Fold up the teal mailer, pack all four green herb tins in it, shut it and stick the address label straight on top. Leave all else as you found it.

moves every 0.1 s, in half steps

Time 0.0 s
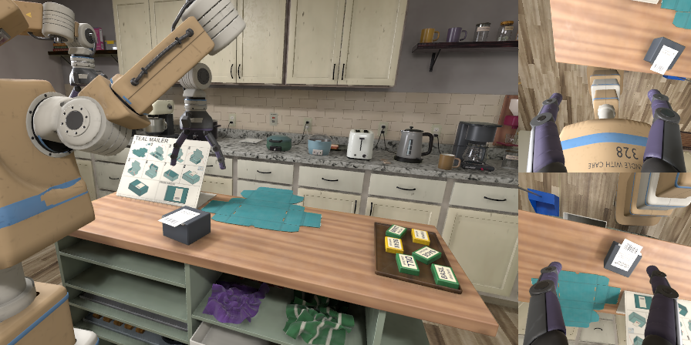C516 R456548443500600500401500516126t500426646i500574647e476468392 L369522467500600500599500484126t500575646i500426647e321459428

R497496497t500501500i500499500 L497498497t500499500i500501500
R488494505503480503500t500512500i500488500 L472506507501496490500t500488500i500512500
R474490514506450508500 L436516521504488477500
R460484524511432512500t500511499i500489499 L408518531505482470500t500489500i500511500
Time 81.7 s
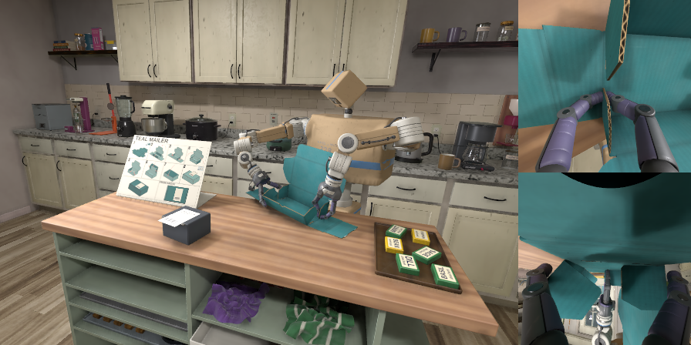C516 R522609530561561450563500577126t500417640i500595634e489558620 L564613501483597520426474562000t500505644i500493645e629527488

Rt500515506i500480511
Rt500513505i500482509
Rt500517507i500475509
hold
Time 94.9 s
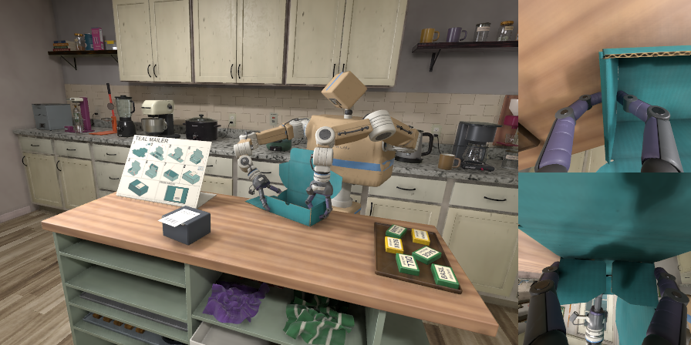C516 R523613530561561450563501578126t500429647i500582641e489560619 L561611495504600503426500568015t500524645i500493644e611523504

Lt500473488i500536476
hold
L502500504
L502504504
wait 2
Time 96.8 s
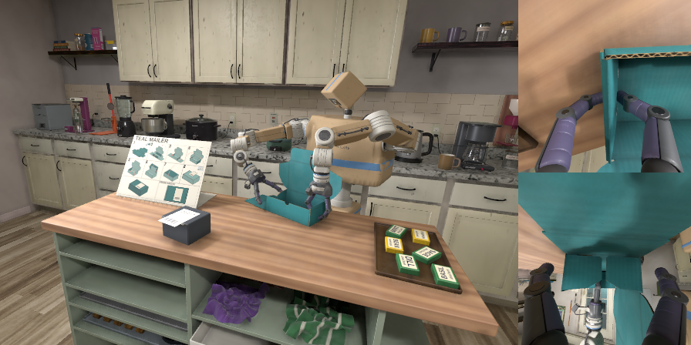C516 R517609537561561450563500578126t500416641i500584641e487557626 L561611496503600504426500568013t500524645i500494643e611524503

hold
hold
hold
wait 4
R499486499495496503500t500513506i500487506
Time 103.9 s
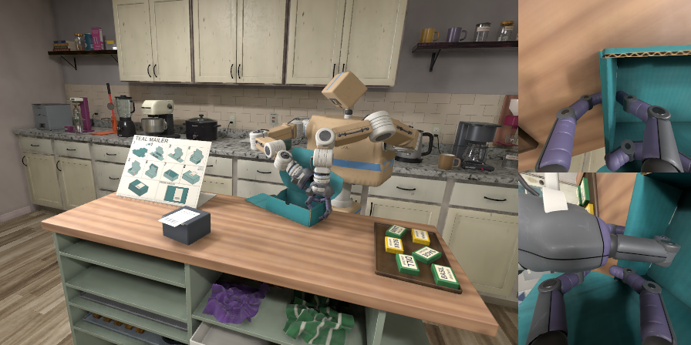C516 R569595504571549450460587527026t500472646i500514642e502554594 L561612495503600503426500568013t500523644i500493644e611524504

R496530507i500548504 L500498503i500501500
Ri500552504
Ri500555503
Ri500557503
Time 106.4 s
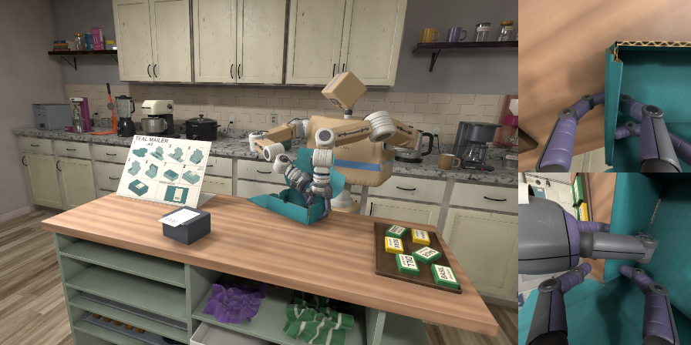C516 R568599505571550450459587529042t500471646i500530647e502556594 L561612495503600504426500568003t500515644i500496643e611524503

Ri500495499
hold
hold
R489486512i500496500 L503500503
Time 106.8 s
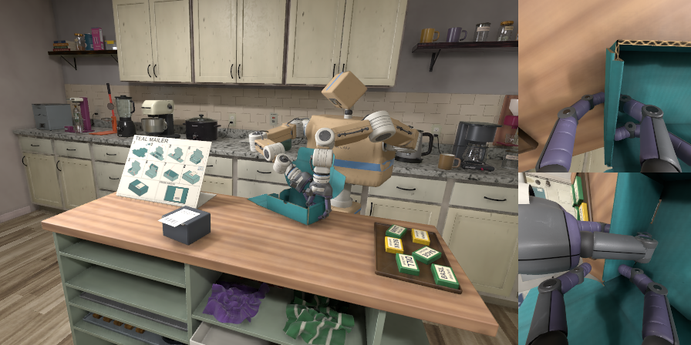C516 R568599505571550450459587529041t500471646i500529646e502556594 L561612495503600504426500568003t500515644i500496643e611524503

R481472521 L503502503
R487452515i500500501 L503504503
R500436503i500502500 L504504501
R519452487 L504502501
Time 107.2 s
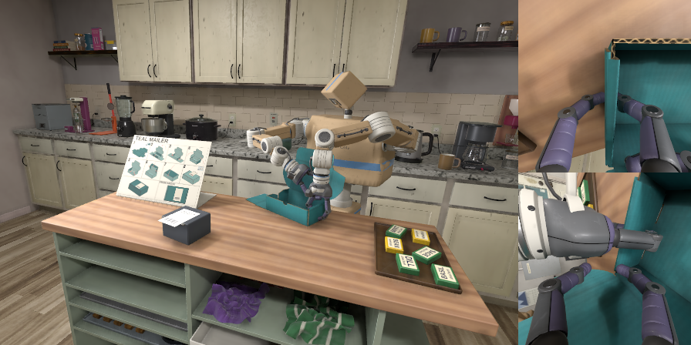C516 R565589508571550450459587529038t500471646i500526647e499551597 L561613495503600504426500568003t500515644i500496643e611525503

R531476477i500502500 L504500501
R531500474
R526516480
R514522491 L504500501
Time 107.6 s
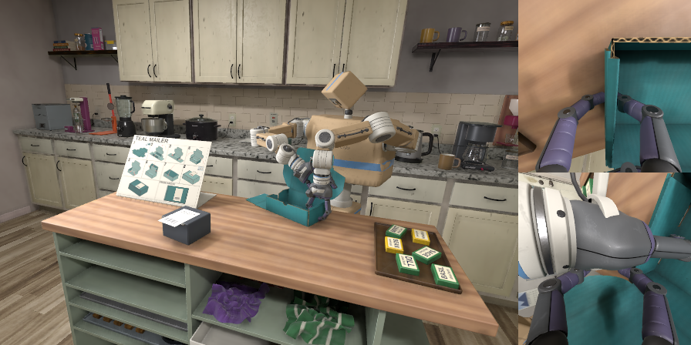C516 R571588502571550450459587529040t500471646i500528647e503550591 L561613495503600504426500568003t500515644i500496643e611525503

R504522501
R498520506 L503502503
R496522507
R495524509i500507501
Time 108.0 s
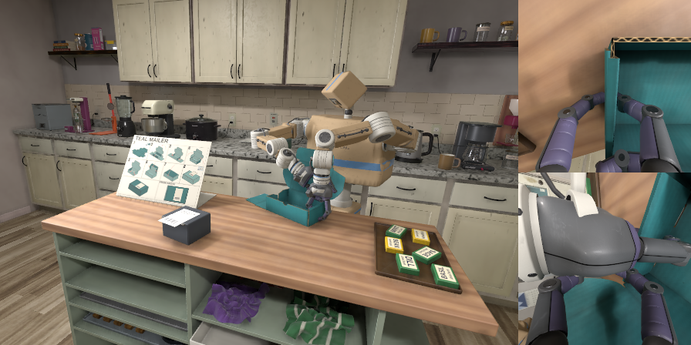C516 R571592503571549450459587528031t500471646i500519644e504552592 L561613495503600504426500568003t500515644i500496643e611525503

R494524510i500512503
R495520509i500518504
Ri500523505
Ri500527506
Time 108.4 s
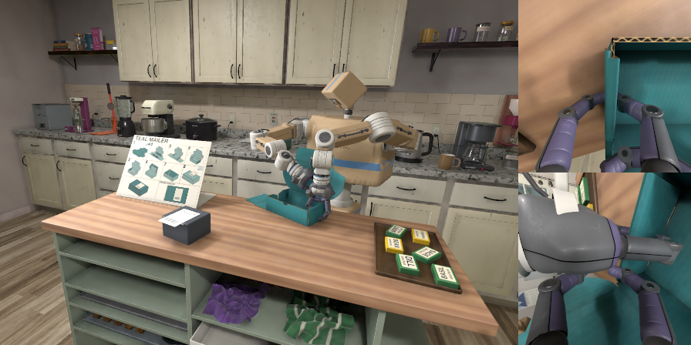C516 R569594504571549450459587528024t500471646i500512642e503554593 L561613495503600504426500568003t500515644i500496643e611525503

Ri500530506 Lt500474485i500533478
Ri500534506
Ri500537506
Ri500540505
Ri500542504
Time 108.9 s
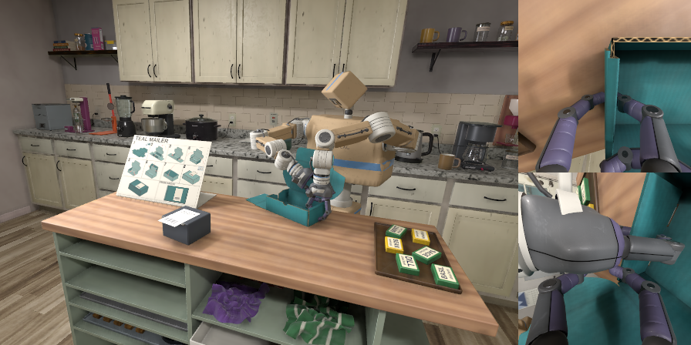C516 R569594504571549450460587528027t500471646i500515644e503553593 L561613495503600504426500568003t500515644i500496643e610525503

Ri500544503
Ri500546503
Ri500548502
R499522504i500550501 L504500501t500486494i500518491
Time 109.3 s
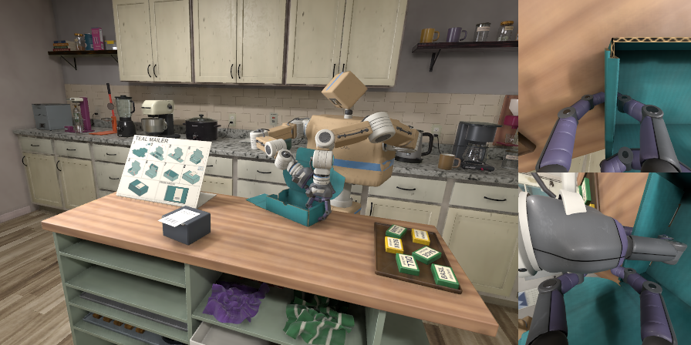C516 R570593503571549450460587527029t500471646i500517644e503553593 L561613495503600504426500568003t500515644i500496643e610525503

R498528506i500552500 L504498501t500499500i500501500
R495534509i500554500 Lt500502500i500498500
R494538510i500555499 L501498501
R495538509 L501498501t500500499
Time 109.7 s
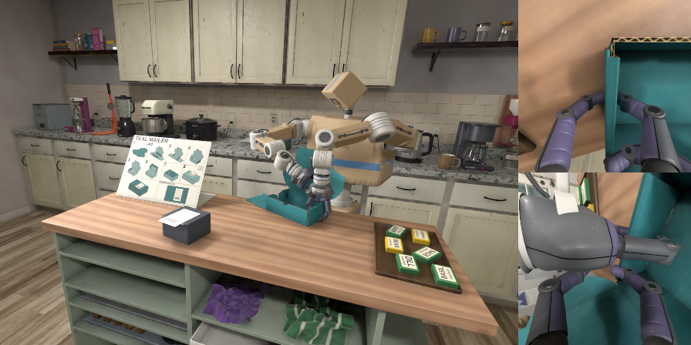C516 R568595504571548449460588527027t500471646i500515642e502554594 L561613496503600504426500568008t500518644i500493644e610525504

hold
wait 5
Li500501500
L504498498t500499499
hold
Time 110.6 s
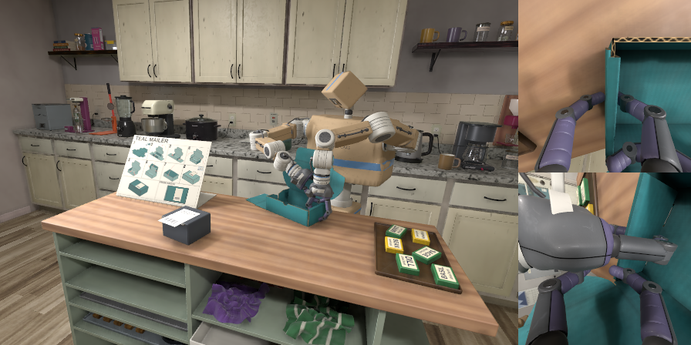C516 R568595504572548449460588527026t500471646i500514642e502554594 L561613495503600504426500568008t500518644i500493644e610525503

L504498498t500498499
hold
hold
R500530506 Lt500500499i500498500
Lt500501500
R499530507 Li500498500
hold
Li500499500
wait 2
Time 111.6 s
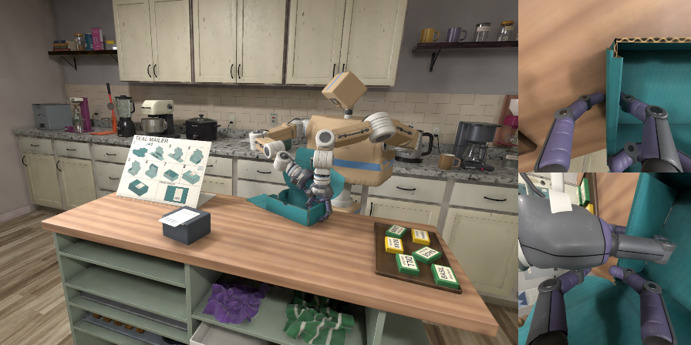C516 R568595504572548449460588527026t500471646i500514642e502555594 L561613495503600504426500568012t500520644i500491644e611525503

Lt500504501i500491502
Lt500507501i500489502
Lt500508502i500489502
Lt500502501
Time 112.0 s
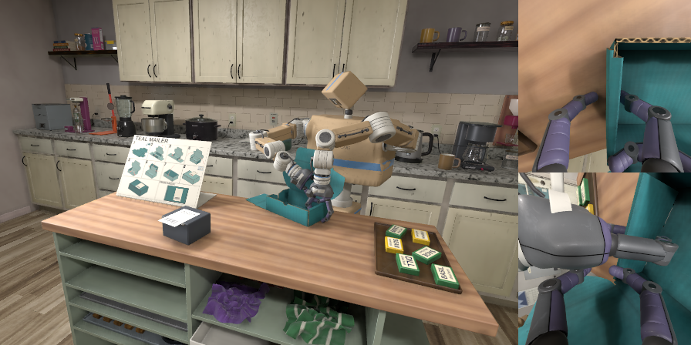C516 R568595504572548449460588527026t500471646i500514642e502555594 L561613495503600504426500568029t500527646i500481646e611525503

Lt500496501i500496501
R500530506
Lt500496500
hold
Lt500498500
Lt500499500
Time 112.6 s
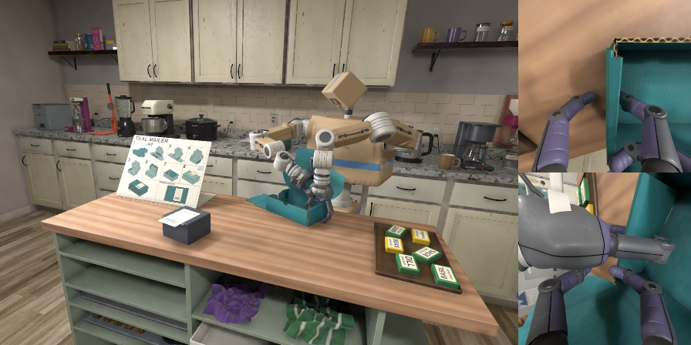C516 R568595504572548449460588527026t500471646i500514642e502555594 L561613495503600504426500568026t500521646i500479646e611525503

hold
L503480500t500507500i500493500
L503446500t500509500
L503420503t500507500
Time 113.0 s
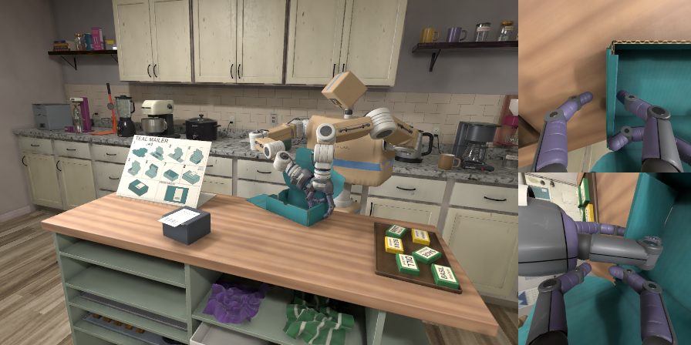C516 R568595504572548449460588527026t500471646i500514642e502555594 L561605495503600504426500568038t500528646i500473646e611522504

L503414503t500502500
L496428502508498509500
L484456500522494527500
R500530506 L476474500529492539500
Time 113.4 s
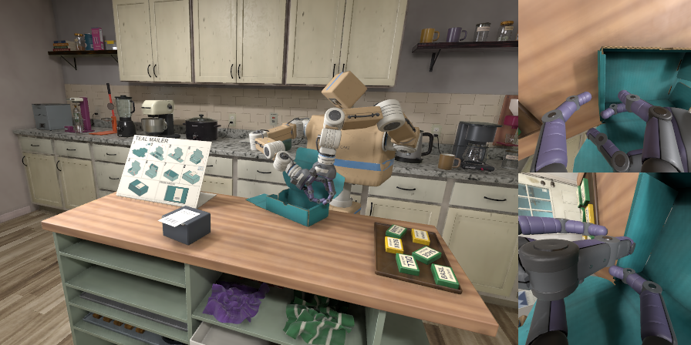C516 R568595504572548449460588527026t500471646i500514642e502555594 L558592496490599513426483565040t500529646i500472646e617514502

L473480500531492543500
L472484502533492545500
L472486502533490545500
L480498501525492535500
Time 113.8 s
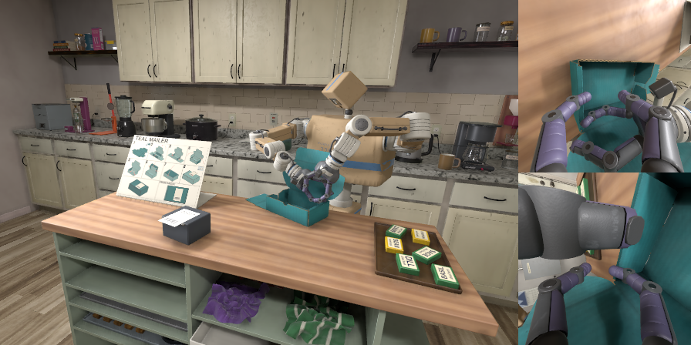C516 R568595504571548449460588527026t500471646i500514642e502555594 L551589496459585532433447552040t500529646i500472646e634523487

L490520499514496520500
L496532502506498508500
L500528503
L501524501
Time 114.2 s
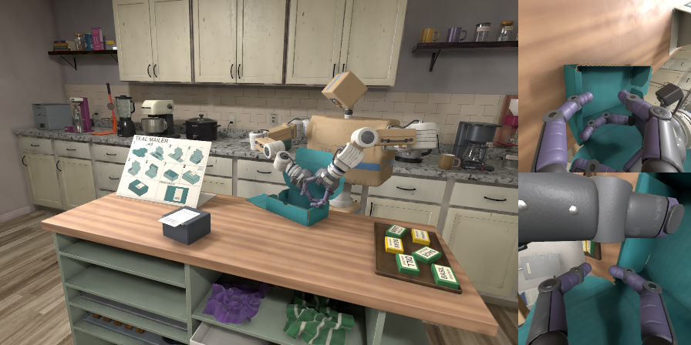C516 R568595504571548449460588527026t500471646i500514642e502555594 L550594496453581535436441549036t500529646i500476645e638530483

L501526501
L500526503i500493503
Li500489504
Li500485505
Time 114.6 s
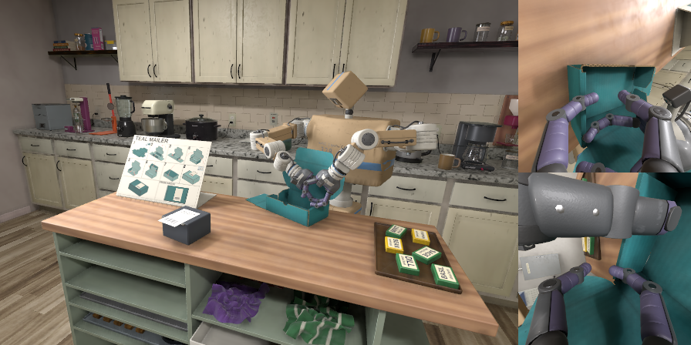C516 R568595504571548449460587527026t500471646i500514642e502555594 L551596496453581535435442549029t500529646i500483643e638530483

Li500481506
Li500479506
Li500477506
Li500475506
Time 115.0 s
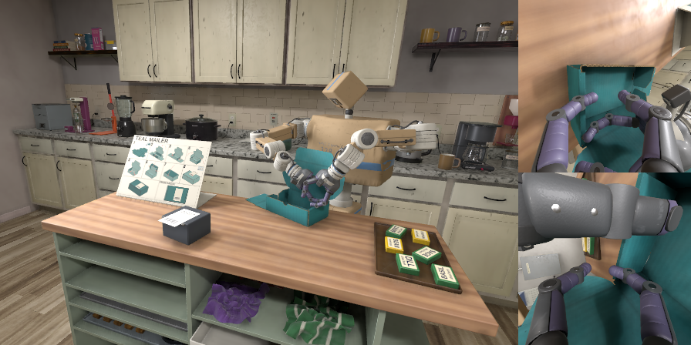C516 R568595504571548449460587527026t500471646i500514642e502555594 L550595496454582535435442549030t500529646i500482644e637530483

Li500473506
Li500471506
L499510504501502499500i500470505
L500490506497502495500i500469504
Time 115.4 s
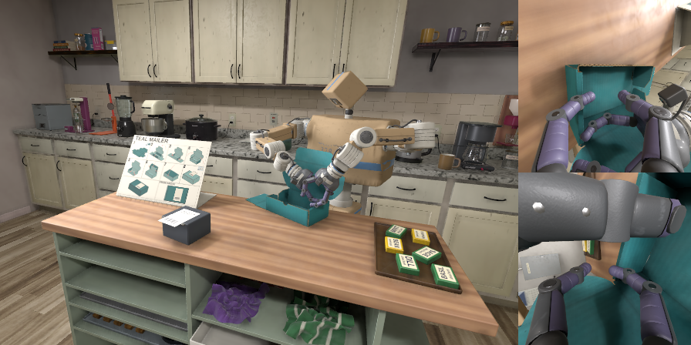C516 R568595504571548449460588527026t500471646i500514642e502555594 L550594497455582534435443551036t500529646i500476647e637529483

L503486505492500488500i500470502
L507496501487498481500i500475500
L507508498486500482500
L507518498492500491500i500485499
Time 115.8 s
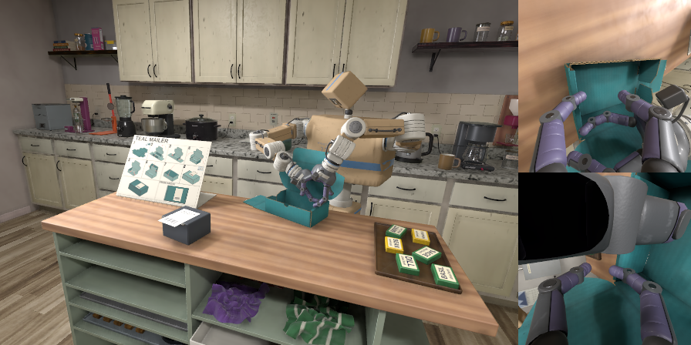C516 R568595504572548449460588527026t500471646i500514642e502555594 L550593497464589527430455555048t500529646i500464648e630524488

L507524498i500487500
R500530506 L507530498i500488500
R500532506 L504536501i500487501
L503540500i500485502
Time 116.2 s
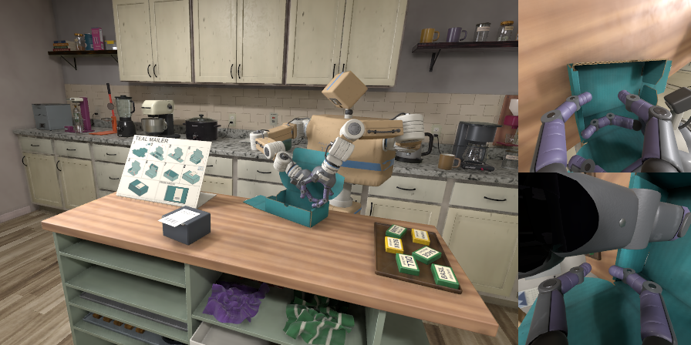C516 R568595504571548449460588527026t500471646i500514642e502555594 L550596496465590526429457555038t500529646i500474645e629524488

L503538500
hold
Li500477505
Li500475505
Li500474505
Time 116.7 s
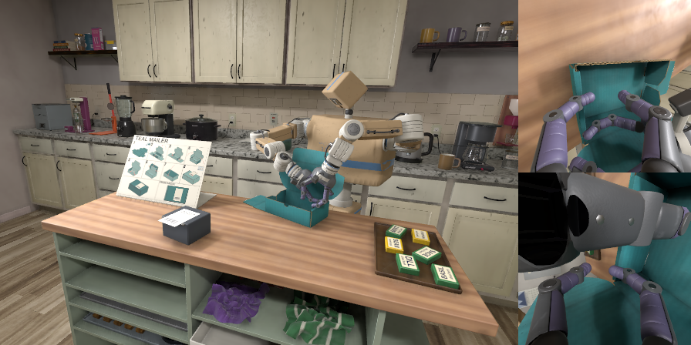C516 R568595504571548449460588527026t500471646i500514642e502555594 L551596496466591525428458555035t500529646i500478645e629524489

Li500473505
Li500472505
Li500471505
Li500470504
L501520501504498501500t500495500i500495503
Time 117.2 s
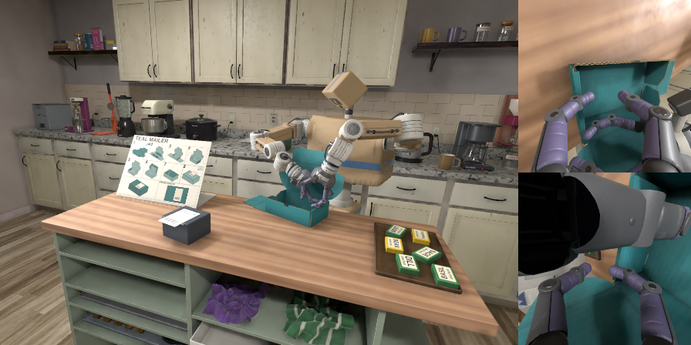C516 R568596504571548449460588527026t500471646i500514642e502555594 L550596496466591525428458555036t500529646i500477646e629524489

L503496500503496500500i500500501
L508478499500498494500t500495500i500502500
L515466498492500485500i500505499
L524472500484504473500t500493498i500513496
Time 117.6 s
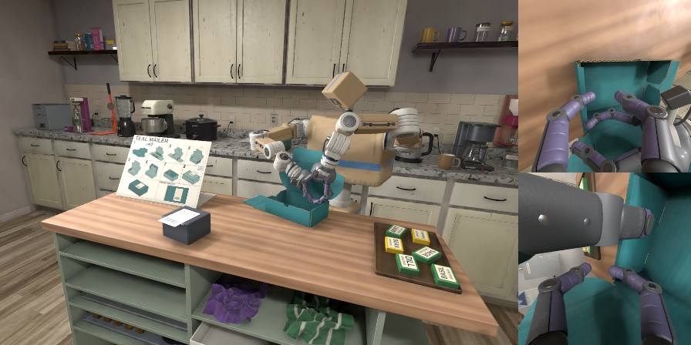C516 R568596504571548449460588527026t500471646i500513641e502555594 L553592496474595520424467556027t500523646i500479646e626520492

L533494502476508463500t500499500i500501500
L534514501476510460500
L530528500479508466500t500502501
L520542502486506477500
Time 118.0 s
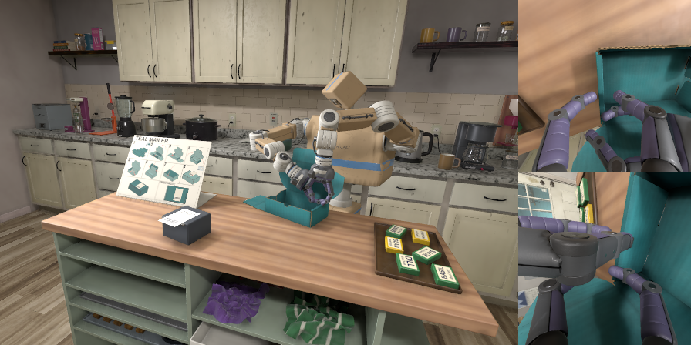C516 R568596504572548449460588527026t500471646i500513641e502555594 L559596495500600506423496564025t500522646i500480646e613516505

L510556501
L506562500497500497500
L503564500
L501548501
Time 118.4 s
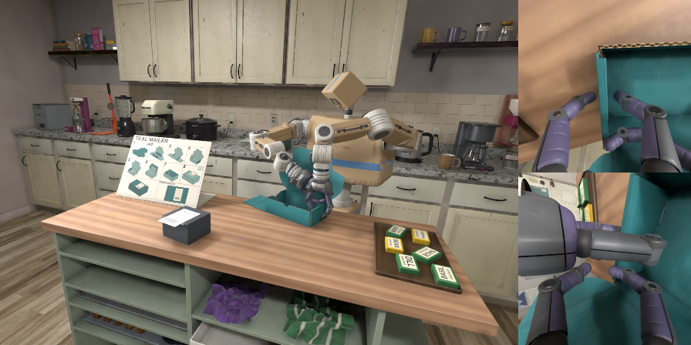C516 R568596504572548449460588527025t500471646i500513641e502555594 L560609495504600504423500564026t500522646i500479647e610523505

L501522501
hold
hold
R503512503
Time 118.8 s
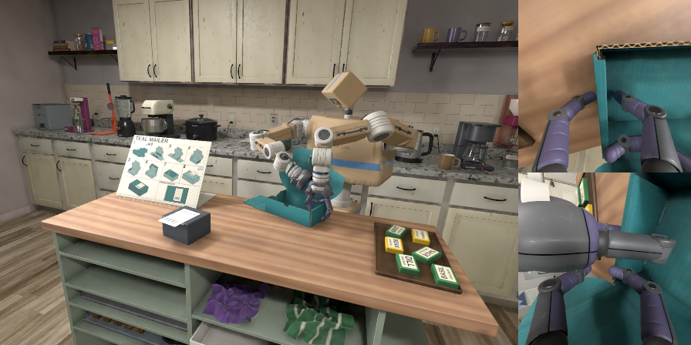C516 R568596504571548449460588527026t500471646i500514641e502555594 L560611495503600504424500564026t500522646i500479647e610525505

R507496498506496502500
R508484494
R504478496501496501500
R488470508
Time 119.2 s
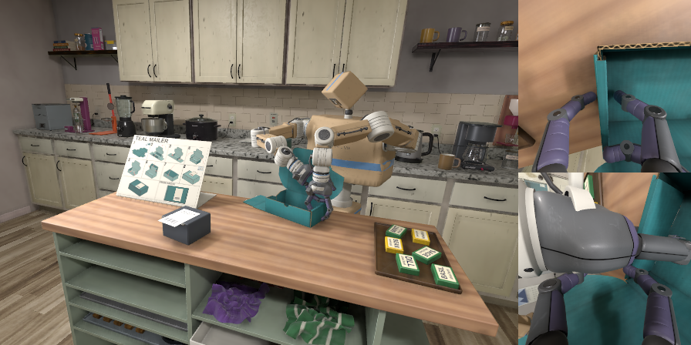C516 R568589504572550453458587527065t500471646i500553647e502549592 L560611495503600504424500564026t500522646i500479647e610525505

R473464522i500535497
R481470518i500500501
R496484510i500469503 L504498504
Ri500463502
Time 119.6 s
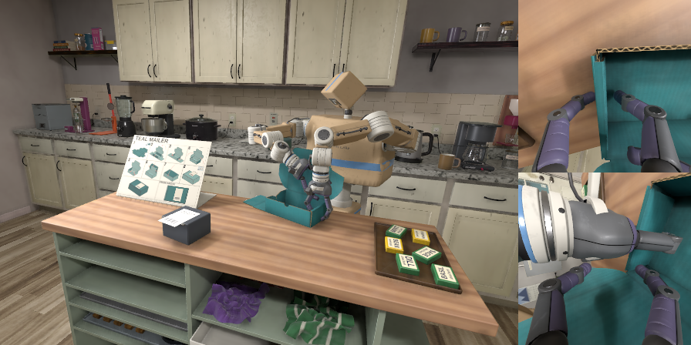C516 R566585506573550452458587527060t500472646i500548648e500547595 L560611495503600504424500564026t500522646i500479647e610524504

Ri500473499
hold
Ri500494499
hold
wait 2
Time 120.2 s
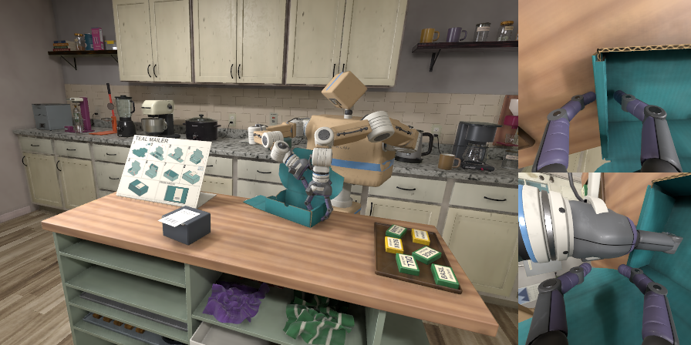C516 R566585506573550452458587527040t500471646i500528647e500548595 L560611495503600504424500564026t500522646i500479647e610524504

hold
hold
R465492522506506508500 Lt500495500i500505500
R429484541514512515500
R414480552517514517500 Lt500495500i500505500
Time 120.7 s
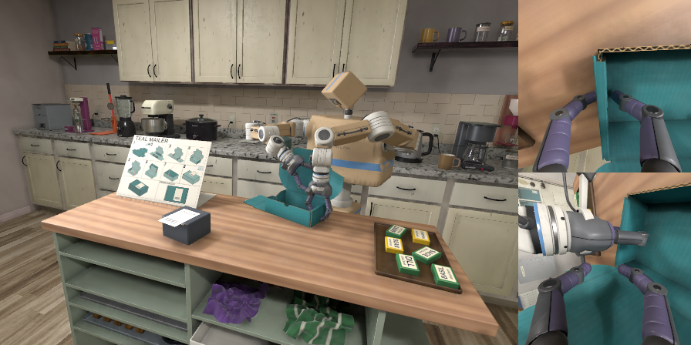C516 R555583511566557452454582535040t500471646i500528647e497544599 L560611495503600504424500564018t500517646i500483647e610524504

R417484552515514519500 Lt500495500i500505500
R415492551515512519500e479454542 Lt500495500i500505500
R415500551515512516500e480460544 Lt500495500i500505500
R418504550514510515500 L504502501t500495500i500505500
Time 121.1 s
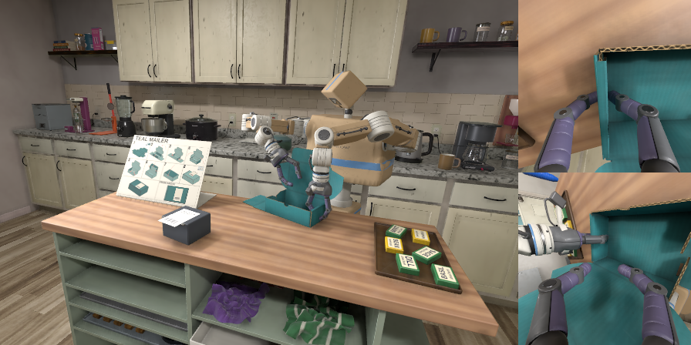C516 R536583522553570452449572548040t500471646i500528647e491535610 L560611495503600504424500564008t500512646i500487647e610524504

R418510553512510513500 L503504503t500499500i500501500
R420514552512510513500 Lt500489495i500517492
R422516552511508512500 Lt500479488i500533480
R424522553509508511500 L504500501t500471481i500542469
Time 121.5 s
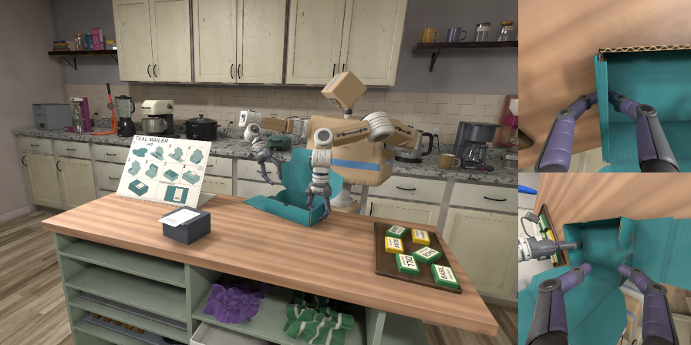C516 R515588535543579455447562558040t500471646i500528647e487531623 L560612495503600504424500564003t500509645i500490646e610525504

R427530556508506509500 Lt500472482i500540471
R431538554505504507500 Li500540471
R434546554
R437552554
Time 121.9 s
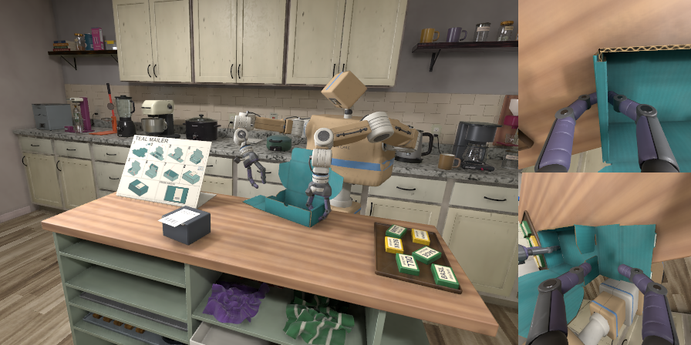C516 R502596546540580456446559560040t500471646i500528647e485534630 L560612495503600504424500564003t500509645i500490646e610525504

R446548549
R467530532501500501500
hold
hold
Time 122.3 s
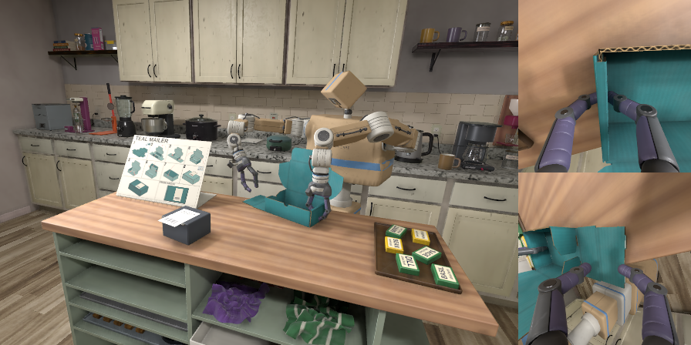C516 R495602551540581456446559560040t500471646i500528647e484537635 L560612495503600504424500564003t500509645i500490646e610525504

hold
hold
hold
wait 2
R506496500
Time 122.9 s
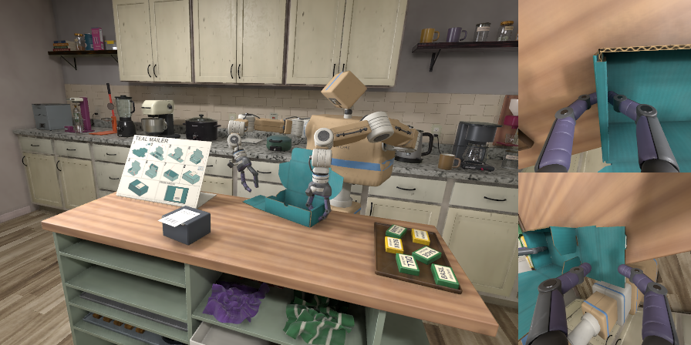C516 R495602551539581456446559560040t500471646i500528647e484537635 L560612495503600504424500564003t500509645i500490646e610525504

L506498502
hold
R503496500
hold
R503500500
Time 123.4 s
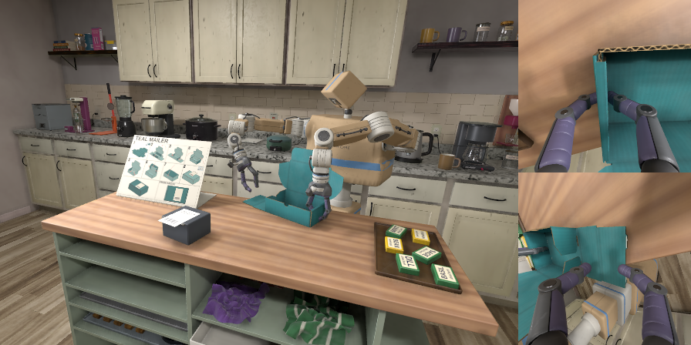C516 R496602551539581456446559560040t500471646i500528647e484537635 L560612495503600504423500564003t500509645i500490646e610525504

R503514500 L504500501
R503530503 L504502501
R503536503
R501534501 L504502501
